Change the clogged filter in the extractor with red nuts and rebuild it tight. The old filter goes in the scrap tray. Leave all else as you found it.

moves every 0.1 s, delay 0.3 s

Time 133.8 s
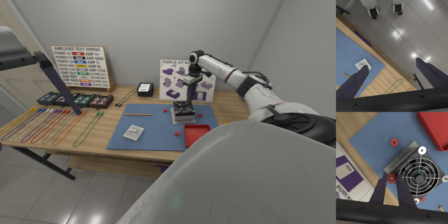C543 R538613399500600500442500419025e577552336 L429549290500600500430500428128e408493219 E453543

R499500500500445500500
R499500500499445500500
R499500500499445500500
R499500500500445500500
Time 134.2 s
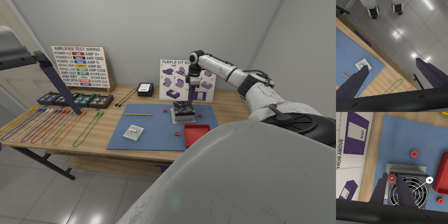C543 R538613399500600500511500401025e577552336 L429548290500600500430500428128e407493219 E453543

R499500500500445500500
R499500500500447500500
R499500500500453500500
R499500500500462500510
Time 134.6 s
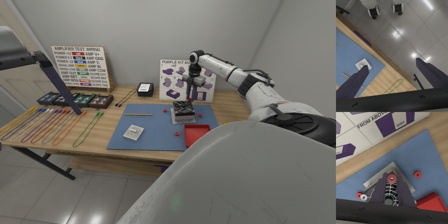C543 R538613399500600500581500441025e577551336 L429548290500600500430500428128e407493219 E453543

R500500500500478500500
hold
hold
hold
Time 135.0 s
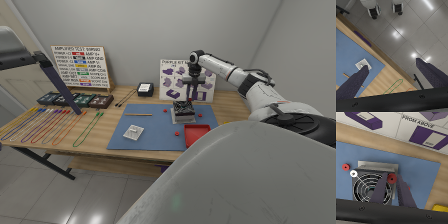C543 R538613399500600500599500512025e577551336 L429548290500600500430500428128e407493219 E453543

hold
R500500499
hold
R500500500
hold
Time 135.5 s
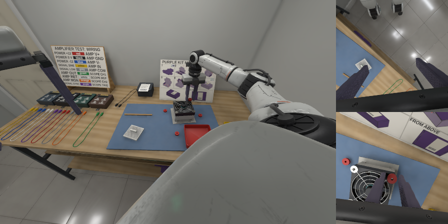C543 R538613399500600500599500514035e578551336 L429548290500600500430500428128e408493219 E453543

hold
R500500500500515500500
R500500500500531500500
R500500500500543500500e500498501
R500500500500551500500
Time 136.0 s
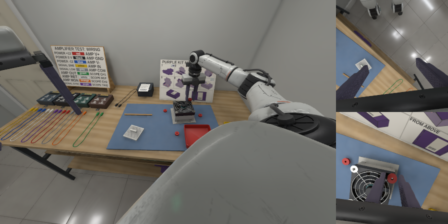C543 R538613399500600500599500511035e578551336 L429548290500600500430500428128e408493219 E453543

R500499500500554500500
R500500500499555500500
R500501500500555500500
R500501500500555500500
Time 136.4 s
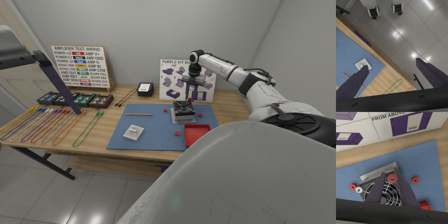C543 R538612399500600500584500445035e578550336 L429548290500600500430500428128e408493219 E453543

R501499500500555500500
R501500500500555500500
R500500500500554500500
R500500500499554500500
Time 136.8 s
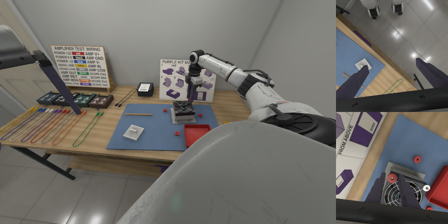C543 R538612399500600500505500400035e577552336 L429548290500600500430500428128e408493219 E453543

R500500500499555500500e499499500
R500500500500555500500
R500500500500555500500
R500500500500555500500
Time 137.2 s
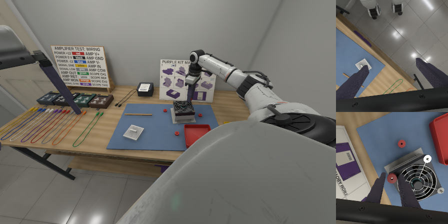C543 R538612399500600500437500422035e577553336 L429548290500600500430500428128e408493219 E453543

R500500500500554500500
R499500500500554500500
R500500500500555500500
R500500500500555500500
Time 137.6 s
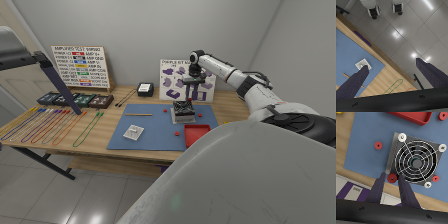C543 R538613399500600500400500494035e577553336 L429548290500600500430500428128e408493219 E453543

R500500500500555500500
R500500500500555500500
R500501500500555500500e500500500
R500500500500553500500
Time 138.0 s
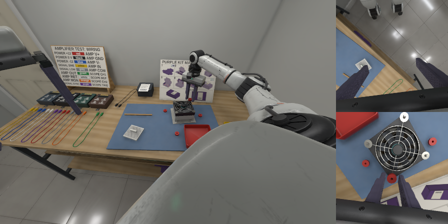C543 R538612399500600500436500577035e576555336 L429548290500600500430500428128e408493219 E453543

R500499500500546500500
R500500500500537500500
R500501500500521500500
R500500500500507500500
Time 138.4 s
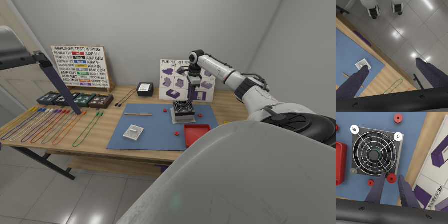C543 R538612399500600500501500600035e576555336 L429548290500600500430500428128e408493219 E453543

hold
R500500500500500501465
R500500500
hold
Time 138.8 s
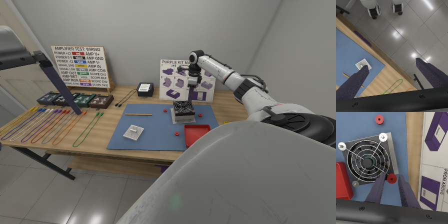C543 R538613399500600500528500596035e575556336 L429548290500600500430500428128e408493219 E453543

hold
hold
hold
R500500500500497500500
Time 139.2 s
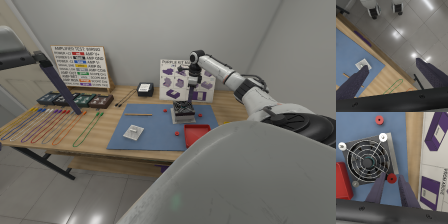C543 R538613399500600500528500596029e576556335 L429548290500600500430500428128e408493219 E453543

R500500500500485500500
R500500500500470500500
R500500500500457500500
R500500500500449500500
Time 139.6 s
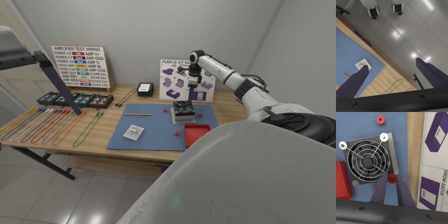C543 R538613399500600500523500597024e576556335 L429548290500600500430500428128e408493219 E453543

R500500500501446500500
R500500500501446500500
R500500500500445500500
R500500500500445500500
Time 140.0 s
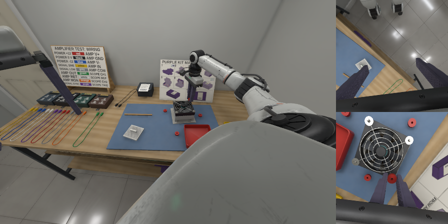C543 R538612399500600500457500590024e576555336 L429548290500600500430500428128e408493219 E453543

R500500500500445500500
R500500500500445500500e502493501
R500500500500445500500
R500500500500446500500
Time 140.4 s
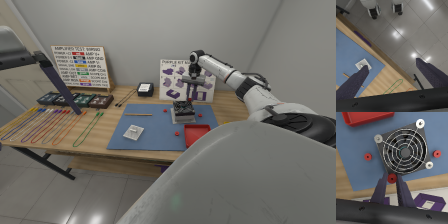C543 R538612399500600500404500529023e576555336 L429548290500600500430500428128e408493219 E453543

R499500500500446500500
R499500500500445500500
R499500500500445500500
R499500500500445500500
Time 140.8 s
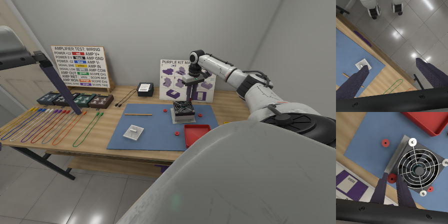C543 R538612399500600500414500449023e577553336 L429548290500600500430500428128e408493219 E453543

R499500500500445500500
R499500500500445501500
R499500500500445501500
R499500500500445500500
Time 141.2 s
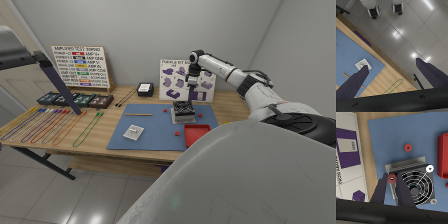C543 R538612399500600500480500402023e577552336 L429548290500600500430500428128e408493219 E453543

R499500500500445500500
R499500500500445500500
R499500500500445501500
R499500500500447501500
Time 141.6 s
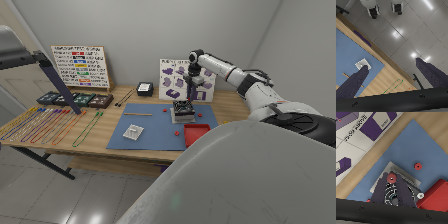C543 R538612399500600500559500419023e577552336 L429548290500600500430500428128e407493219 E453543

R499500500500453500500
R499500500500462500511
R500500500500478500500
hold
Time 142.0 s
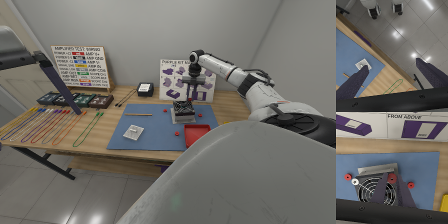C543 R538612399500600500599500487023e577551336 L429548290500600500430500428128e408493219 E453543

hold
R500500500
hold
hold
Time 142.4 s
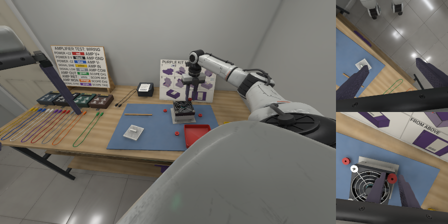C543 R538612399500600500599500514034e577551336 L429548290500600500430500428128e408493219 E453543

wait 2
R500500500500515500500
R500500500500532500500e501497500
R500500500500544500500
R500499500500551500500
R500500500500554500500
R500501500500555500500
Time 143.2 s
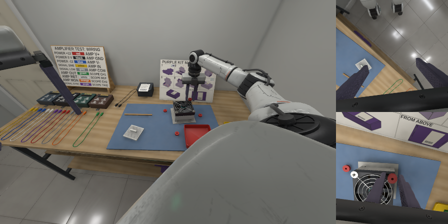C543 R537612399500600500600500491034e577551336 L429548290500600500430500428128e408493219 E453543

R500501500500555500500
R500500500500554500500
R500500500500554500500
R501500499500555500500
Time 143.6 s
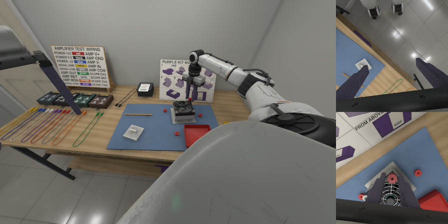C543 R537612399500600500563500422034e577551336 L429548290500600500430500428128e408493219 E453543

R500500499500555500500
R500500500500555500500
R500500500500555500500e499499501
R500500500500555500500
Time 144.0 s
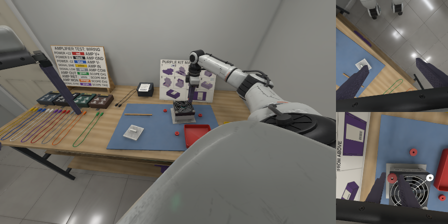C543 R538612399500600500485500401034e577552336 L429548290500600500430500428128e408493219 E453543

R500500500500554500500
R500500500499554500500
R500500500500555500500
R500500500500555500500
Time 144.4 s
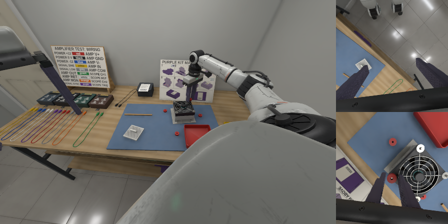C543 R538612399500600500416500445034e577553336 L429549290500600500430500428128e408493219 E453543

R500500500500555500500
R500500500500555500500
R500500500500554500500e501500499
R500500500500554500500
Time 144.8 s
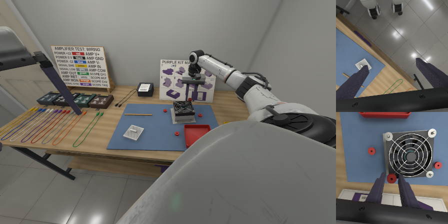C543 R538612399500600500403500525034e576554336 L429549290500600500430500428128e408493219 E453543

R500500500500555500500
R500500500500554500500
R500500500500547500500
R500500500500537500500
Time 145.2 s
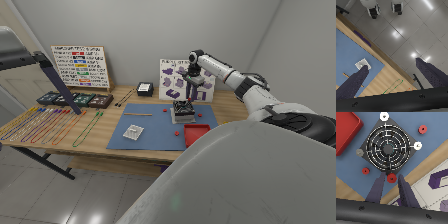C543 R538612399500600500453500588034e576555336 L429549290500600500430500428128e408493219 E453543

R500500500500521500500
R500500500500507500500
hold
R500500500501500500466
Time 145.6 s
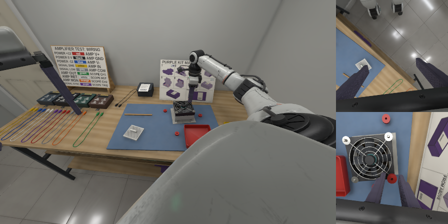C543 R538612399500600500522500598034e575557336 L429549290500600500430500428128e408493219 E453543

hold
hold
hold
R500500500499497500500
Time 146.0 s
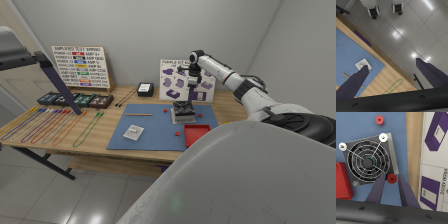C543 R537612399500600500528500596034e575557335 L429549290500600500430500428128e408493219 E453543

R500500500500485500500
R500500500500470500500
R500500500500457500500
R500500500500449500500e503494500
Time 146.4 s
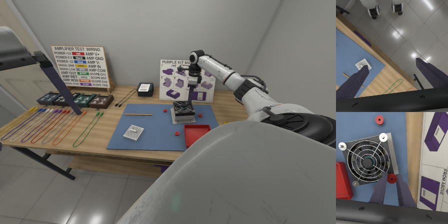C543 R538612399500600500524500597025e576557335 L429549290500600500430500428128e408493219 E453543

R500500500500446500500
R500500500500445500500
R500500500500445500500
R500500500500446500500
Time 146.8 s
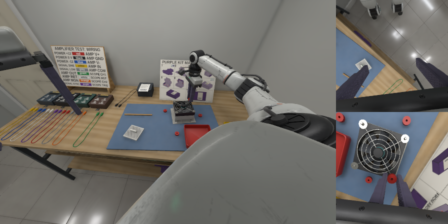C543 R538612399500600500467500595025e576555336 L429549290500600500430500428128e408493219 E453543

R500500500500446500500
R500500501500445500500
R500500501500445500500
R500500501500445500500
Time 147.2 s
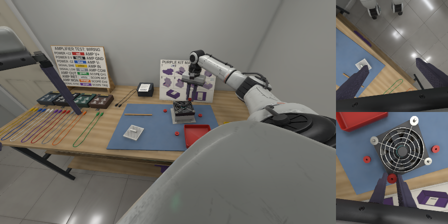C543 R538612399500600500408500540025e577554336 L429549290500600500430500428128e408493219 E453543

R499500501500445500500
R499500500500445500500
R499500500500445500500
R499500500500445500500
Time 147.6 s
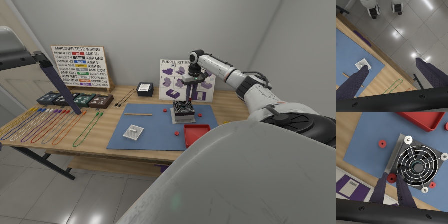C543 R538612399500600500409500458025e577553336 L429549290500600500430500428128e408493219 E453543

R499500500500445500500e502495500
R499500500500445500500
R499500500500445500500
R499500500500445500500
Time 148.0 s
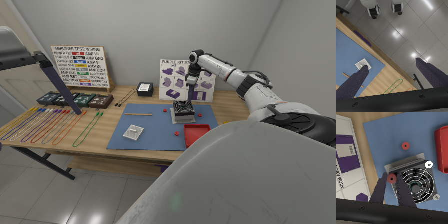C543 R538612399500600500470500405025e577553336 L429549290500600500430500428128e407493219 E453543

R499500500500445500500
R499500500500445500500
R499500500500445500500
R499500500500447500500
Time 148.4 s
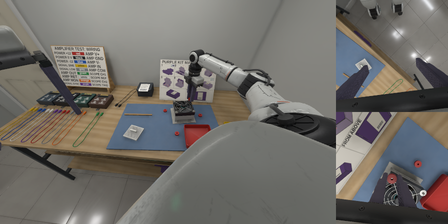C543 R538612399500600500550500414025e577551336 L429548290500600500430500428128e408493219 E453543

R499500499500454500500
R499500499500463500510
R500500499500478500500
R500500500500492500500
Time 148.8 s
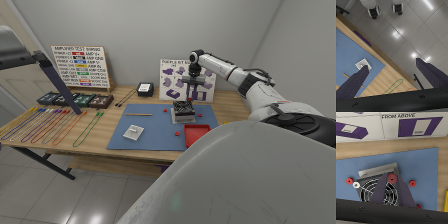C543 R538612399500600500598500478025e577551336 L429548290500600500430500428128e408493219 E453543

R500500500
R500500500
hold
hold
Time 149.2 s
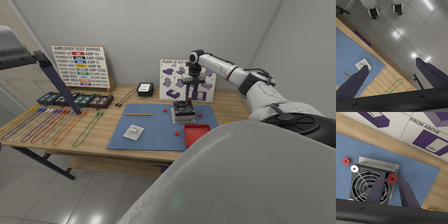C543 R538612399500600500599500514035e578551336 L429548290500600500430500428128e408493219 E453543

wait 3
R500500500500515500500
R500500500500532500500
R500500500500544500500
R500500500500551500500e500499500
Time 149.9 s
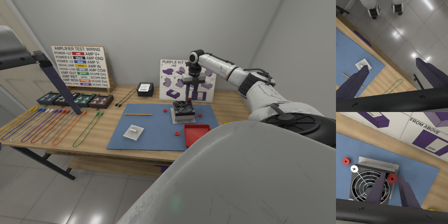C543 R538612399500600500599500511035e578551336 L429548290500600500430500428128e408493219 E453543

R500500500500554500500
R500500500500554500500
R500500500500554500500
R500500500500555500500
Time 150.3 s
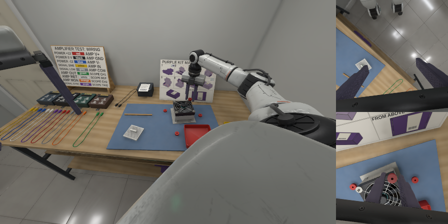C543 R538612399500600500584500445035e577551336 L429548290500600500430500428128e408493219 E453543

R500500500500555500500
R500500500500555500500
R500500500500555500500
R501500500500555500500e500498501
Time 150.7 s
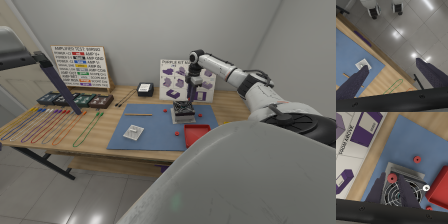C543 R538612399500600500516500401035e577552336 L429548290500600500430500428128e408493219 E453543

R500500500500555500500
R500500500500555500500
R500500499500554500500
R500500500500554500500
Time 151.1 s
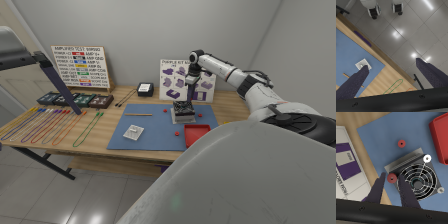C543 R538612399500600500437500422035e577552336 L429548290500600500430500428128e408493219 E453543

R500500500500555501500
R500500500500555501500
R500500500500555500500
R500501500499555500500
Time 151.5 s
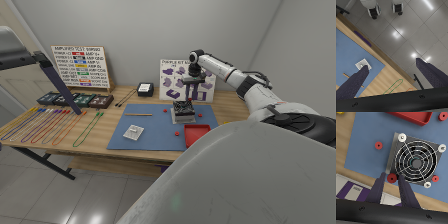C543 R538612399500600500400500494035e577553336 L429548290500600500430500428128e408493219 E453543

R500500500500554500500
R500500500500554500500e500500500
R500500500500555500500
R500500500500554500500
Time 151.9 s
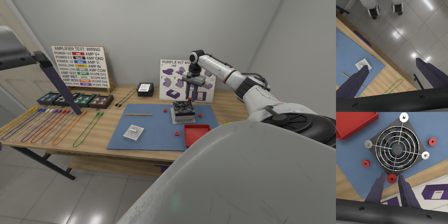C543 R538612399500600500429500570035e576555336 L429548290500600500430500428128e408493219 E453543

R500500500500547500500
R500500500500537500500
R500500500500521500500
hold
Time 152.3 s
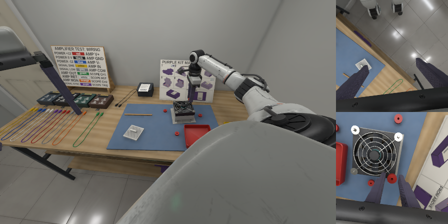C543 R538612399500600500502500600035e576556336 L429549290500600500430500428128e408493219 E453543

R500500500
R500500500500500500465
hold
hold
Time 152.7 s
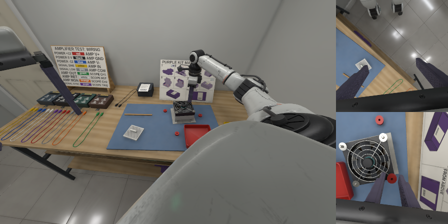C543 R538612399500600500528500596035e575556336 L429549290500600500430500428128e408493219 E453543

hold
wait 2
R500500500500497500500
R500500500500485500500
R500500500500470500500
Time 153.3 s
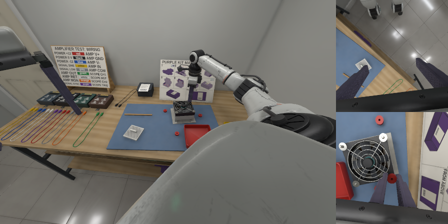C543 R538612399500600500528500596024e575556336 L429549290500600500430500428128e408493219 E453543

R500500500500457500500
R500500500500449500500
R500500500500446500500
R500500500500446500500
